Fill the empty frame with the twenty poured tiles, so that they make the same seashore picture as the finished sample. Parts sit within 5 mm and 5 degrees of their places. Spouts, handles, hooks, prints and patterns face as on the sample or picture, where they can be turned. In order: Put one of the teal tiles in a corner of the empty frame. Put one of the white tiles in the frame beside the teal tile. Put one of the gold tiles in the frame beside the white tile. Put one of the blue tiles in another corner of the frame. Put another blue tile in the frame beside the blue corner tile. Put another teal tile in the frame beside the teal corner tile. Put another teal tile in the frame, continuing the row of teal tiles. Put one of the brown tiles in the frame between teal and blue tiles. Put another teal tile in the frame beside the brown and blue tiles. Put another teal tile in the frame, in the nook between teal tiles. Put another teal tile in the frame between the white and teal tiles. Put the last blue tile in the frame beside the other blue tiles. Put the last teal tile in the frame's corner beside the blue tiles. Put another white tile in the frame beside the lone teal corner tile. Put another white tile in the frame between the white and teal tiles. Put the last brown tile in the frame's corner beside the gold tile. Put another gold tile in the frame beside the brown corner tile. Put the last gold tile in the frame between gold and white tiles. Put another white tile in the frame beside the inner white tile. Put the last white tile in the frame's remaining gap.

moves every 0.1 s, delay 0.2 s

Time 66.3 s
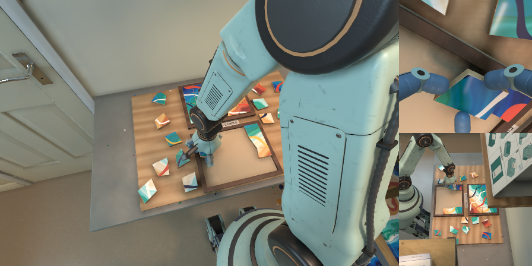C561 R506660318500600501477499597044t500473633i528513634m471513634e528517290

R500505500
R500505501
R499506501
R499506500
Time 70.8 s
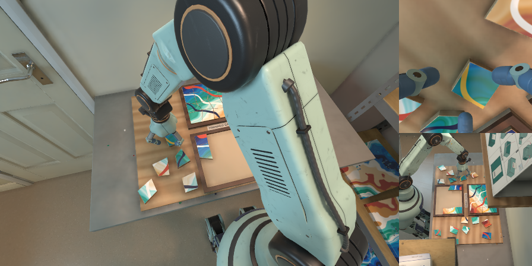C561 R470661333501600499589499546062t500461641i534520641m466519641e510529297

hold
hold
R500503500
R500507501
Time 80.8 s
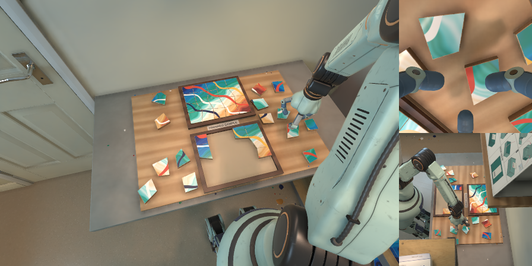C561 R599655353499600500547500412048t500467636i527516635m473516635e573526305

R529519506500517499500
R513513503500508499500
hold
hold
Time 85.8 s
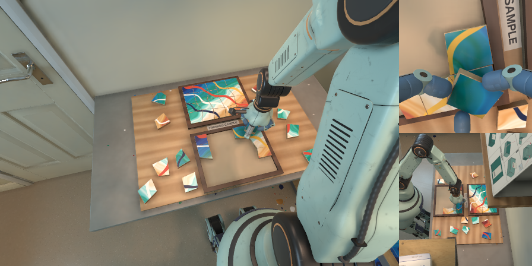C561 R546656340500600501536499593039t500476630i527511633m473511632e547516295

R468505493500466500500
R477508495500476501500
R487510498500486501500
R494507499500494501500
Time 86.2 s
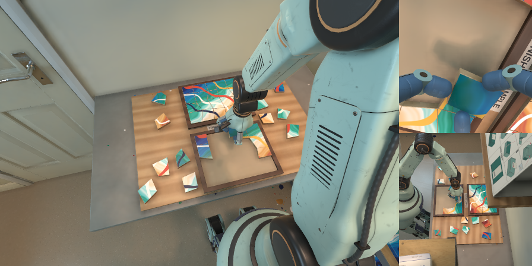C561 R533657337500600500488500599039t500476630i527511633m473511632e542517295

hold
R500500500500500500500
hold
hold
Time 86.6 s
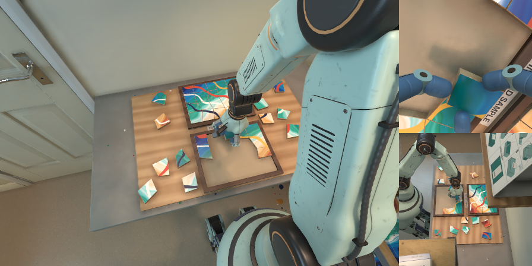C561 R530660336499600500479499598039t500476630i527511633m473511632e540518297

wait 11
R500501500
R500503500501500501500
R500504500502500501500
R500505499
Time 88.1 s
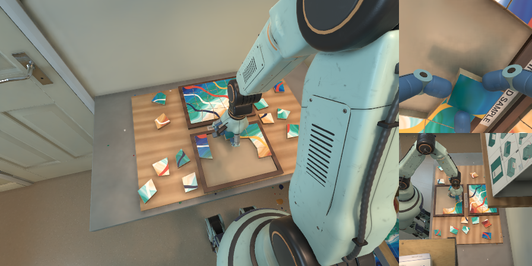C561 R530660336499600501479499598039t500476630i527511633m473511632e540518297

R500506500
R500506501
R501505501
R501504501
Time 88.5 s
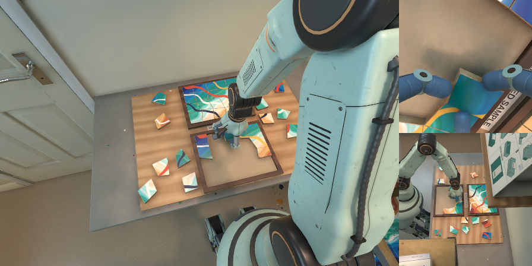C561 R530662336498600502479498598039t500476630i527511633m473511632e539520299

hold
hold
R500500500
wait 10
R500500499i491498496m509498496
R500500498t500498501i493499497m507499498
Rt500495502i498502499m502502500
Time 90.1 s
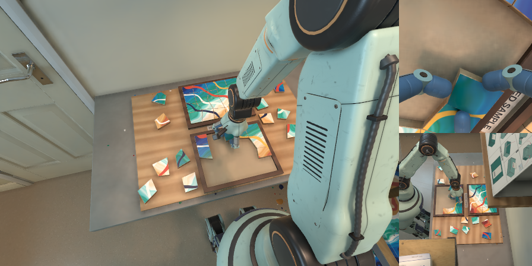C561 R530664336498600502479498598039t500476630i527511633m473511632e539521300

Rt500492503i501504501m498504501
R501498500i502505501m498505501
R501496500i502505501m498505501
R500494500t500498501i501502501m499503501
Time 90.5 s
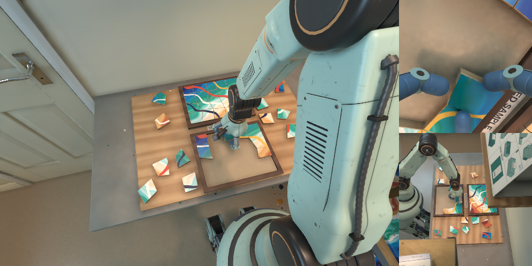C561 R530664336498600502479497598043t500472632i527513633m473513633e539520300

R500493500i500501500m500501500
R500495500
R500498500
hold
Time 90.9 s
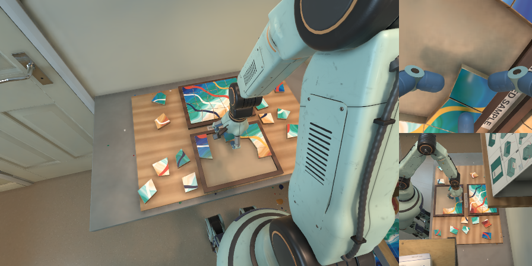C561 R531661336498600502479497598050t500468634i529517634m472517634e540519298

hold
R506492505t500496504i503502505m496502505
R513484513500501500500t500497504
R525485525500502500500m497501504
R535491536499503499500i501500501
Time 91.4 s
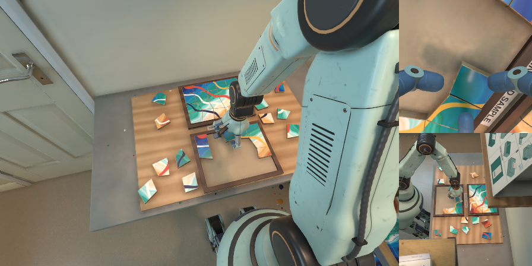C561 R532659337498600502479498598051t500467635i529517634m471517634e541518297

R542496544499503499500
R545499547500503500500t500500499
R547500548500503500500t500499500
R546500547500503499500
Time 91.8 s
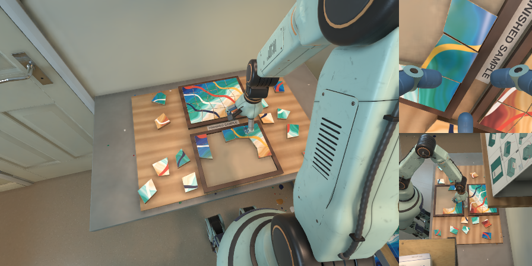C561 R545655351499600501483499599057t500465638i532518638m468518638e547520301

R547500548500503499500
R546500548500504499500
R546500547500504499500
R546501547500503499500
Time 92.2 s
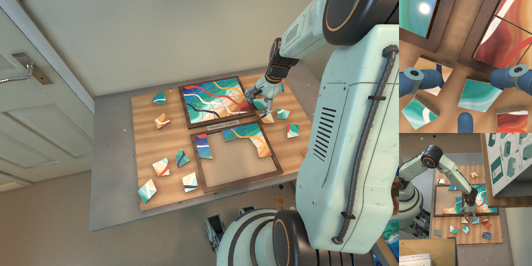C561 R568655374498600500488500599057t500464638i532518638m468518638e559532314

R544505545501503499500
R538509540501503499500
R528514530
R517517519501501499500
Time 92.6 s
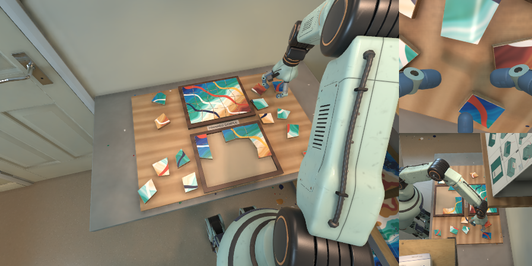C561 R588656394499600499493501600057t500464638i532518638m468518638e569548325

R507511509
hold
R500500500
hold
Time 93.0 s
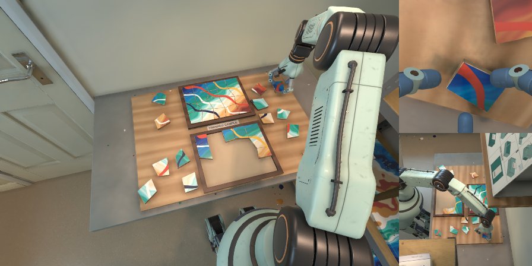C561 R594662401500600499495501600057t500464638i532518638m468518638e571556328

hold
R499503500500502500500
R498507500500503500500
R499510500500502500500
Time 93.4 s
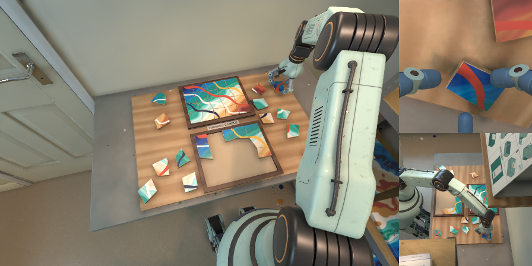C561 R594662401500600500495500600057t500464638i532518638m468518638e571556328

R500510500500501500500
R500507500
R499504500
hold
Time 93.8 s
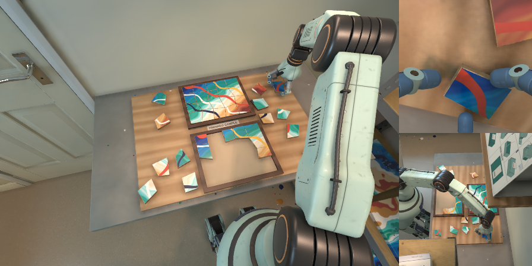C561 R594666401500600500498500600057t500464638i532518638m468518638e572558329

hold
hold
Rt500510495i490494494m510494494
R500500501t500512494
Rt500507497i500500501m501500500
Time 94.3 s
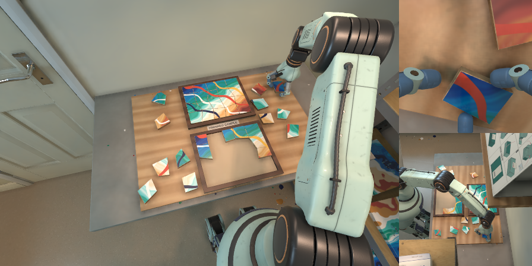C561 R594666401500600500498500600057t500464638i532518638m468518638e571558330

Rt500496502i498501501m502501501
Rt500496503i495500500m505500500
Rt500496502i496499499m503499500
Rt500501499i495498498m505498498
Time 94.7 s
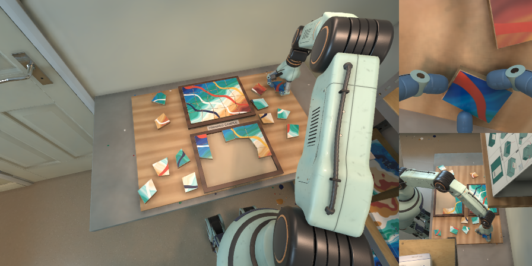C561 R594666401500600500498500600048t500469636i529516637m471516637e571558330

Ri494498497m506498497
Rt500502499m506497497
Rt500502499i493498497m507497497
Rt500502499i492497497m508497497
Rt500502499i491497497m509498497
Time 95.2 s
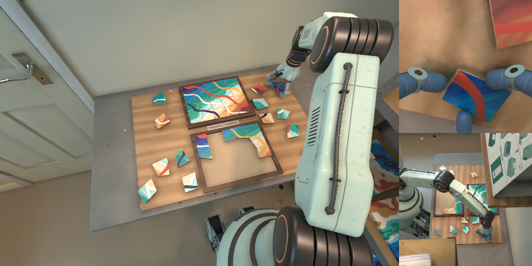C561 R594667401500600500498500600047t500470635i529514636m471514636e571559330

Ri491498496
hold
hold
R500496500
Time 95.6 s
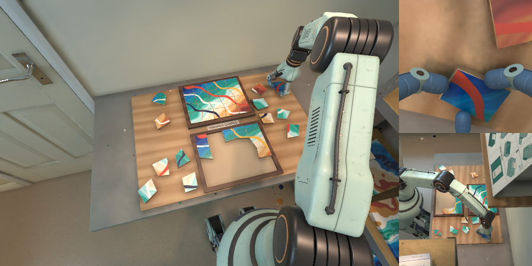C561 R594667401500600500498500600045t500473634i529513636m471513636e571559330

R499491499500501500500
R495481495500503500500
R487475489500507500500
R474478478500513500500
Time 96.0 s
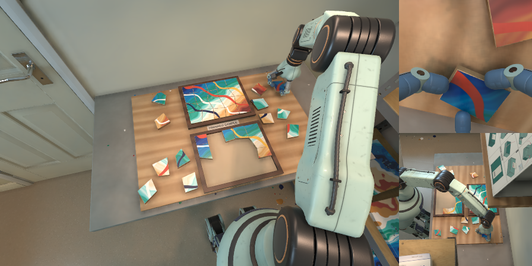C561 R594665401500600500499500600044t500473634i529513636m471513636e571557329

R462486468500519500500
R455494462500523500500
R451498460499525500500
R450500458499526501500
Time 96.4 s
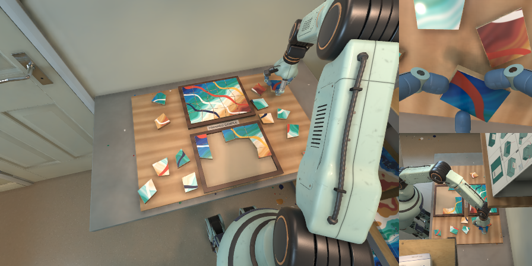C561 R581656390500600501522499598044t500473634i529513636m471513636e562539320

R448500457499527501500
R448500457499527501500
R449500458499526500500
R450501458500526500500
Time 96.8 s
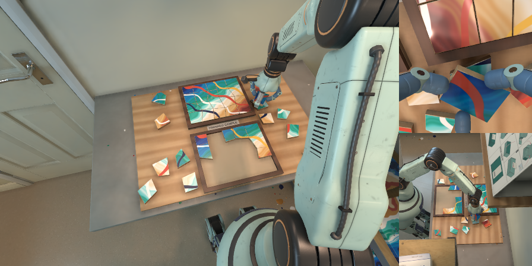C561 R561655374500600500553500585044t500473634i529513636m471513636e554530313

R450501458500526501500
R449500457499527501500
R450501458499526501500
R452503460500525501500
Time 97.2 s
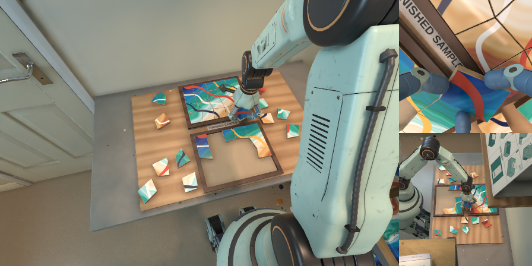C561 R537656353500600500584499554044t500473634i529513636m471513636e541521301

R457505465500522501500
R470508476499516501500
R482510485499510500500
R492507494
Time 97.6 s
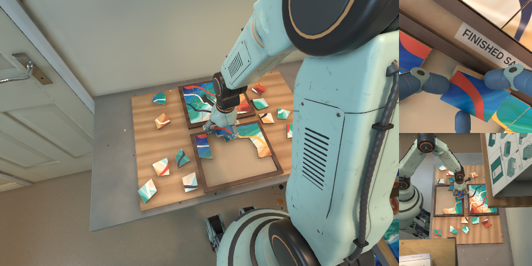C561 R519657339500600501597500525044t500473634i529513636m471513636e535518296

R498502499500501501500
R500500500
hold
hold
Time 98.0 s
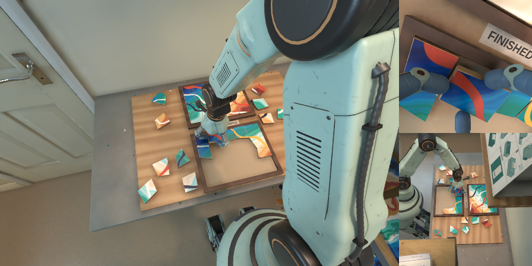C561 R514659334500600500599500516044t500473634i529513636m471513636e532519296

hold
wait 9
R500501501499500499500
R499502503498500499500
R499503504498501499500
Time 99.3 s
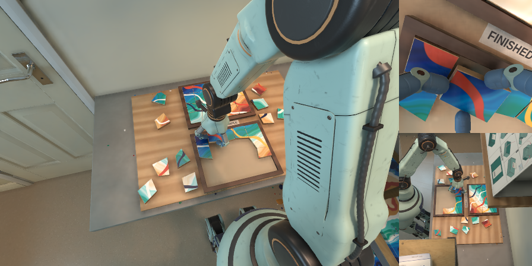C561 R514659334500600500599500516044t500473634i529513636m471513636e532520297

R500505502499501499500
R500506500
R500505501
R500505502500499500500
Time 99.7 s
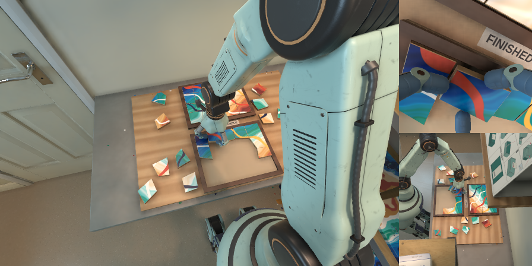C561 R514661335501600498599499515044t500473634i529513636m471513636e531521299

R500505501
hold
R500501500
hold
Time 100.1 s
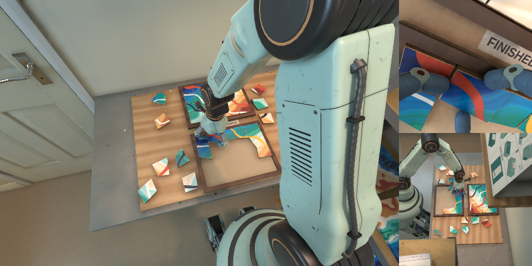C561 R514663336501600497599499516044t500473634i529513635m471513636e530523301

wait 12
R499500500t500500499i492499497
Rt500498500i495500499m506500498
R499500500t500494502i500503500m501503500
Rt500493503i502505501m498504501
R500498500t500493502m498505501
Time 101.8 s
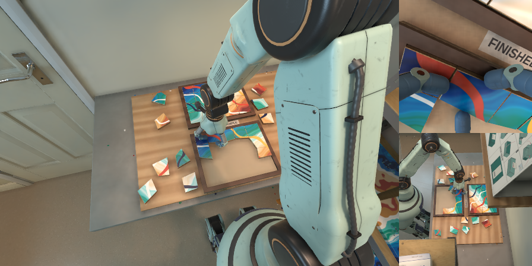C561 R513663336501600498599499516045t500472633i529513636m471513636e530523301

R500497500t500494502i502503501
R500494500t500496501
R500492500t500499500i501500500m499500500
R500495500t500501500m500499500
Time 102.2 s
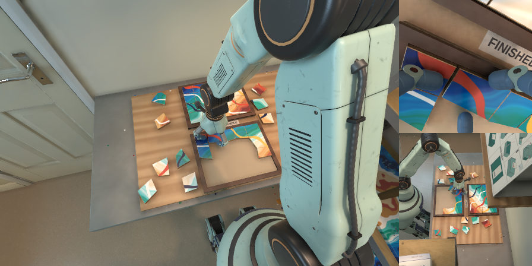C561 R513663336501600498599499516054t500465636i530518636m469518637e530522300

Rt500501501
Rt500500501
hold
R499498501t500498503i505503507m495503507
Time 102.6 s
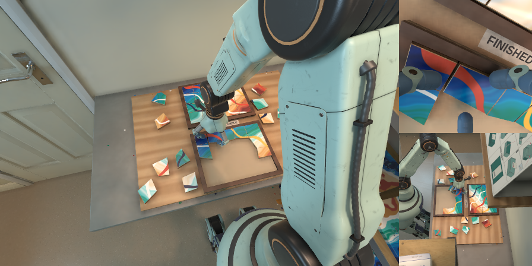C561 R513661336501600498599499516055t500465637i531518637m469517637e531521299

R496492503500496500500t500494508i506504509m494504508
R492486507500490500500
R486487514500480501500t500496505
R479492520500470501500
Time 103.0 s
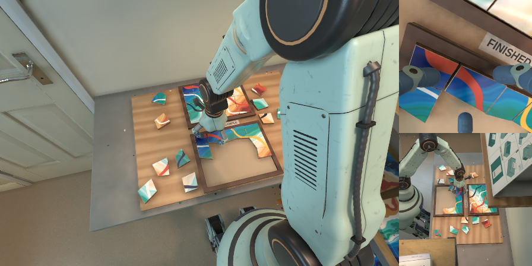C561 R512657337502600498597499523068t500459643i537521645m463521644e531520297

R471497527499461501500
R466499531499455501500t500499500
R464500533500452501500
R465500533501452501500
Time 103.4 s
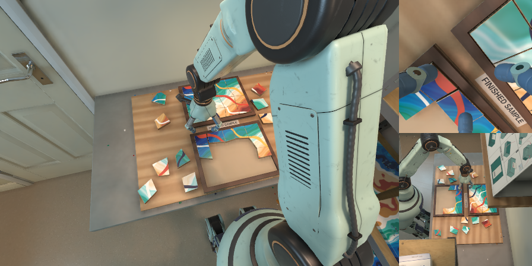C561 R502655347501600497576501564069t500458645i537522645m463521645e528523299

R464500533500451502500
R465500533500452502500
R464500534501451501500
R465500533501452501500
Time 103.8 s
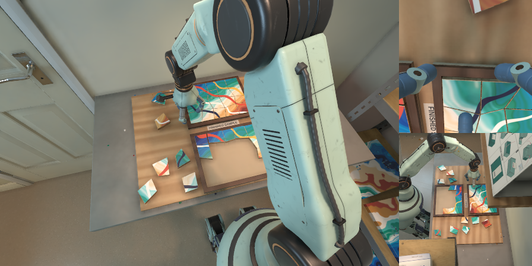C561 R486655361501600498514502599070t500457645i537522645m463521645e520531306

R465500532500451501500
R465501532500452501500
R469503528501459501500
R474506524501465501500
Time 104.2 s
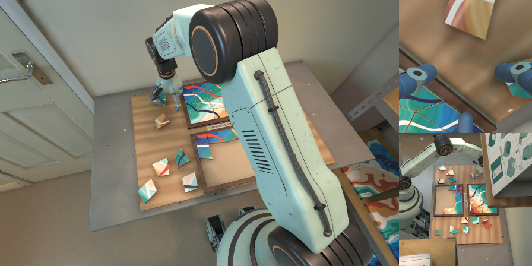C561 R469655377501600498438502578070t500457645i537522645m463521645e510548315

R482510517501475501500
R490512510501486501500
R495507505501493501500
hold
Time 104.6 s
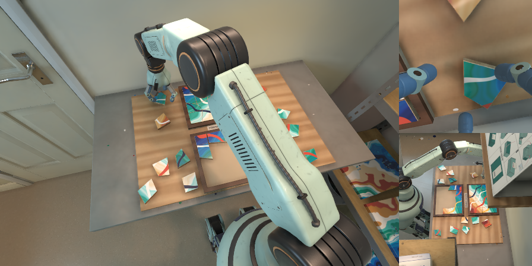C561 R461659384501600499414501550070t500457645i537522645m463521645e506558319

hold
hold
R500504500
R500508500
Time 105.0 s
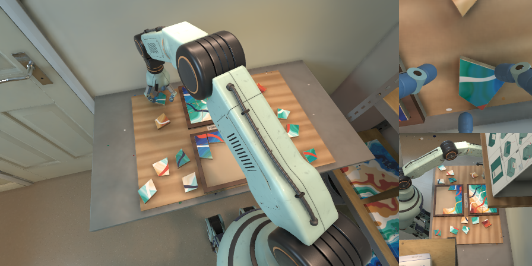C561 R460660385500600500412500547070t500457645i537522645m463521645e505561319

R500510500500499500500
R500510500
R500508500
hold
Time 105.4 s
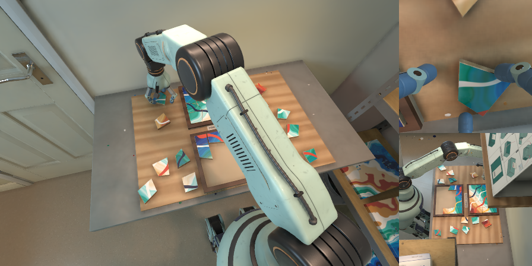C561 R460663385500600500411500546070t500457645i537522645m463521645e505562320

R500501500
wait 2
Rt500506495i490494487m511494488
R499500501t500511490
Rt500511491i496498497m504498497
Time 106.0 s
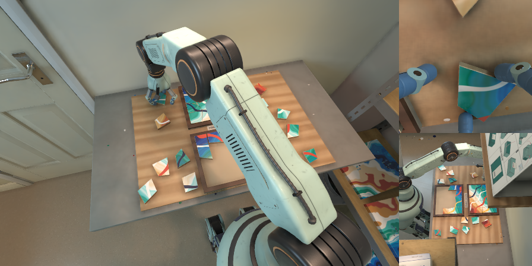C561 R460665385500600500411500546065t500459644i535520644m465520643e505563320

Rt500504500i497501506m502501505
Rt500497507i494499507m506499506
Rt500497507i493497503m507497503
R500500500t500502499i490495495m510495495
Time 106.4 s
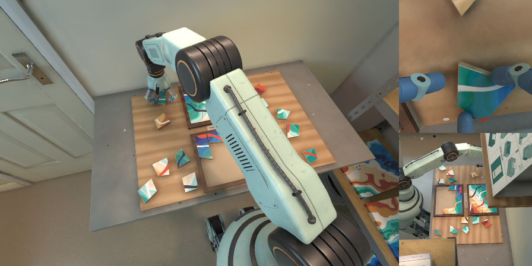C561 R460665385500600500411500546056t500468638i533519642m467518641e505564320

Rt500505496i489495494m511495494
Rt500505496m511496494
hold
Rm511498496
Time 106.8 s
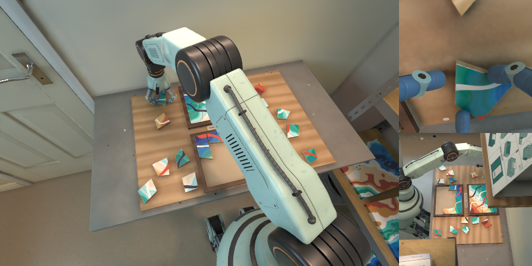C561 R460665385500600500411500546052t500469640i533515642m467515641e505563320

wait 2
R500496500t500499500
R501491499500501500500
R505481494500503500500
R511474487500505500500
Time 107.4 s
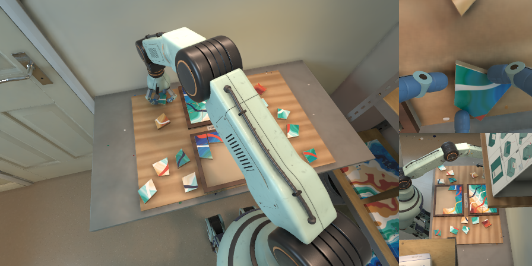C561 R460664385500600500411500546051t500471639i533515641m467514641e505563320

R521478476500510500500
R530485466500515500500i489498496
R538493458499519500500
R542498453499521500500
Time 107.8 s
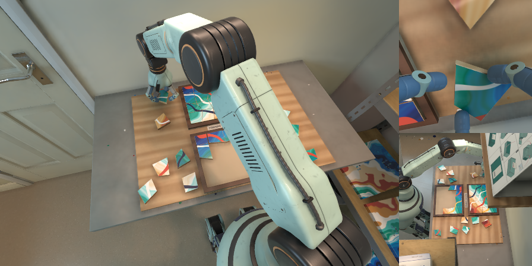C561 R465656379500600500416500554052t500470639i533515641m467514641e509551316

R545501449499523499500
R545501449499523499500
R544500450499522500500
R545500449499522500500
